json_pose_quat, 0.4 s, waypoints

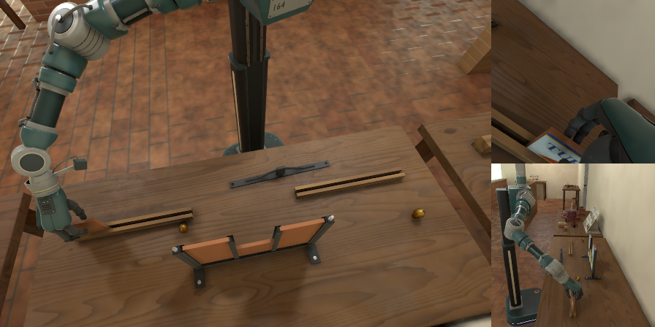R 231 -730 93, -1 0 -100, 95 -30 -1, 26, tips 15 27 124, 24 67 125, 6 67 125, -10 40 66, -21 39 59. Base. Camera 639 -394 775, -45 21 -87, 48 88 -3
{"arm": {"position": [0.231, -0.730, 0.093], "rotation": [0.002, -0.807, -0.591, 0.003], "gripper": 0.026, "thumb": [0.015, 0.027, 0.124], "index": [0.024, 0.067, 0.125], "middle": [0.006, 0.067, 0.125], "ring": [-0.010, 0.040, 0.066], "little": [-0.021, 0.039, 0.059]}, "base": [0.000, 0.000, 0.000]}

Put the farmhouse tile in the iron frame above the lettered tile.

{"arm": {"gripper": 0.013, "thumb": [0.015, 0.033, 0.125], "index": [0.024, 0.059, 0.126], "middle": [0.006, 0.060, 0.125], "little": [-0.021, 0.039, 0.060]}}
